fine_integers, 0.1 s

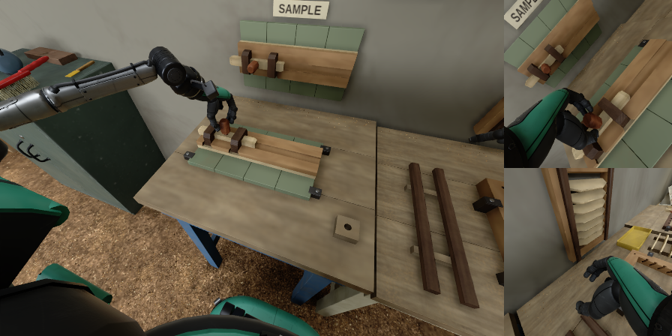R 639 -339 142, 58 27 -77, 42 -91 0, 48, tips 15 15 125, 24 78 125, 6 78 125, -10 40 66, -21 39 59. L 535 301 103, 0 0 -100, -95 31 1, 34, tips 15 -22 124, 24 -71 125, 6 -72 125, -10 -41 60, -22 -40 54. Base. Head 22 44. Camera 123 31 467, 59 27 -77, 37 -93 -4
63910,-33855,14249,-27582,-6065,-10013,4798,1470,1524,12476,2401,7829,12530,608,7815,12517,-963,3995,6593,-2123,3892,5929,53464,30065,10347,18434,-25429,-102,3417,1545,-2241,12418,2398,-7125,12501,635,-7189,12536,-991,-4122,6029,-2180,-4048,5386,0,0,0,3791,7704

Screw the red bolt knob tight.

63928,-33865,14235,-27583,-6063,-10011,4849,1475,1525,12480,2396,7878,12527,584,7854,12512,-975,4013,6522,-2064,3875,5884,53517,29971,10410,23398,-20929,-99,3571,1548,-2165,12419,2396,-7239,12499,634,-7234,12534,-991,-3922,6429,-2080,-3848,5686,-5,15,1,3783,7703
